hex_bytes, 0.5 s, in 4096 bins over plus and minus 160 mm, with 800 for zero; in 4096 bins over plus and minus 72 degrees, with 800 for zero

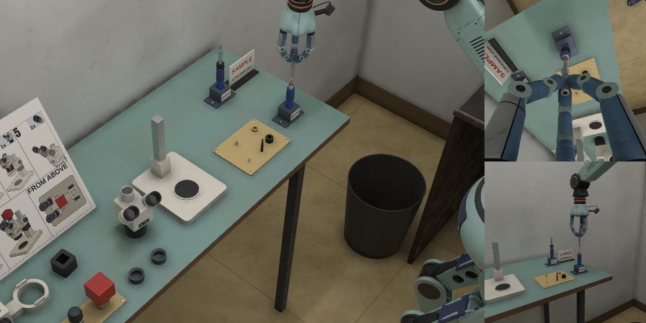R 168 1146 1481, -1 100 0, -5 0 -100, 5, tips 0 -10 146, 9 5 147, -10 5 146. Camera 2156, 2 72 69, 100 -3 0

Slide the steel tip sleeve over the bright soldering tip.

8057FF96F800800800FFF800800800800800800800800800
